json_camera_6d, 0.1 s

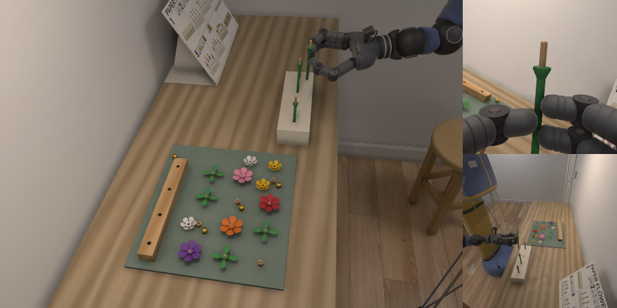R 203 -251 1057, -99 14 4, -11 -89 45, 1, tips 0 -14 158, 15 10 160, -15 9 160. Base. Camera 817, -6 -70 -71
{"arm": {"position": [0.203, -0.251, 1.057], "rotation": [-0.098, -0.438, -0.893, -0.111, -0.887, 0.448], "gripper": 0.001, "thumb": [0.000, -0.014, 0.158], "index": [0.015, 0.010, 0.160], "middle": [-0.015, 0.009, 0.160]}, "base": [0.000, 0.000, 0.000]}

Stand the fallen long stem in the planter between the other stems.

{"arm": {"position": [0.202, -0.251, 1.059], "rotation": [-0.100, -0.451, -0.887, -0.101, -0.882, 0.460], "gripper": 0.000, "thumb": [0.000, -0.011, 0.157], "index": [0.015, 0.009, 0.159], "middle": [-0.015, 0.005, 0.158]}, "base": [0.000, 0.000, 0.000]}
